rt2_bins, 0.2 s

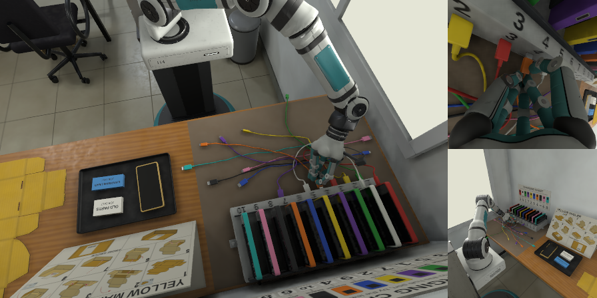R 648 396 845, 56 -38 -74, -50 -86 6, 1, tips 0 -10 150, 30 -9 143, 7 1 149, -2 9 151, -5 -1 150. Base. Camera 803 66 1599, -38 6 -92, 20 98 -2

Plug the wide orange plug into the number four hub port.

0 129 128 128 128 128 128 244 128 128 128 128 128 128 128 128 128 128 128 128 128 128 128 128 128 128
